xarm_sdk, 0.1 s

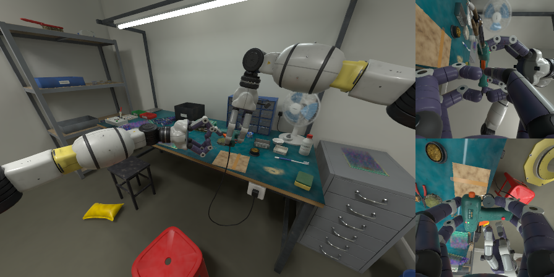R 805 -235 213, 5 16 -99, -94 35 1, 80, tips 30 -70 234, 29 36 234, -29 85 234, -29 -76 234. L 819 -148 209, 0 -100 -8, 0 -8 100, 0, tips 0 8 238, 29 -18 173, -29 -18 173, -29 18 174. Camera 179 -12 516, 89 -12 -45, -13 -99 0
right.set_servo_cartesian([804.9, -235.5, 212.7, 179.6, 9.5, -110.3])
right.set_gripper_position(338)
right.move_thumb(29.6, -70.2, 234.2)
right.move_index(29.5, 35.7, 233.9)
right.move_middle(-29.5, 85.2, 234.5)
right.move_ring(-29.5, -76.1, 234.4)
left.set_servo_cartesian([819.1, -147.8, 208.9, 94.5, 0.3, 0.3])
left.set_gripper_position(2)
left.move_thumb(-0.3, 8.4, 238.2)
left.move_index(29.5, -17.6, 173.1)
left.move_middle(-29.5, -17.8, 173.5)
left.move_ring(-29.5, 17.5, 173.6)

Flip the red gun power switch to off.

right.set_servo_cartesian([804.9, -235.7, 214.0, 179.6, 9.5, -110.2])
right.set_gripper_position(276)
right.move_thumb(29.5, -49.7, 232.3)
right.move_index(29.5, 8.8, 225.0)
right.move_middle(-29.5, 53.1, 234.3)
right.move_ring(-29.5, -44.6, 232.2)
left.set_servo_cartesian([791.6, -153.2, 219.7, 94.5, 0.3, 0.1])
left.set_gripper_position(0)
left.move_thumb(-0.3, 0.3, 234.5)
left.move_index(29.5, -18.2, 172.8)
left.move_middle(-29.5, -17.5, 172.7)
left.move_ring(-29.5, 17.9, 174.0)
